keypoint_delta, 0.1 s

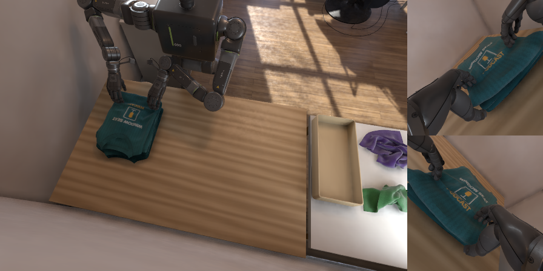R -463 975 679, -1 100 -8, -3 -8 -100, 71, tips 15 4 124, 21 89 125, 4 90 125, -12 89 122, -27 89 109. L -274 976 635, -10 98 -18, 49 21 85, 70, tips 15 -4 124, 21 -90 125, 4 -90 125, -13 -89 122, -27 -91 109. Base. Camera 1070, -1 92 40, 100 1 0

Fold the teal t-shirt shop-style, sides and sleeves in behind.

R500497499499500505499500496t500499499i499500500m500500500r500500500l500502499 L500497499498498498502501505t500501500i500500500m500499499r500500500l500499500 B500500500
